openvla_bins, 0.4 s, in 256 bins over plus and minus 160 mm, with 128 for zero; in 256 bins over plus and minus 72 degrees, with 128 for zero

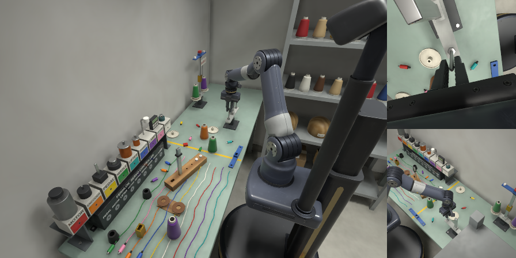R 228 -122 1337, 2 83 56, 88 25 -40, 14. Base. Camera 830, -2 -82 -57

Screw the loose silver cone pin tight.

128 128 128 127 83 98 4 128 128 128
